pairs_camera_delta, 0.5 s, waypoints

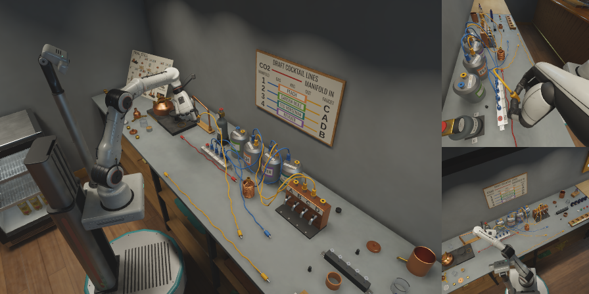R -134 -167 1789, 44 57 69, 11 73 -67, 3, tips 25 49 154, 25 83 157, 9 64 89, -14 61 79, -31 60 72. Base. Camera 2029, -6 -79 -61

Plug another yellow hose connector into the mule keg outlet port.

position x=+64 y=-2 z=-18 rotation rx=-3.5 ry=+2.5 rz=-16.0 grip=-3 thumb thumb_x=+3 thumb_y=+23 thumb_z=-13 index index_x=+5 index_y=-22 index_z=-14 middle middle_x=+0 middle_y=+0 middle_z=+0 ring ring_x=+0 ring_y=+0 ring_z=+0 little little_x=+1 little_y=+0 little_z=+0 | base forward=+0 left=+0 turn_left=+0.0
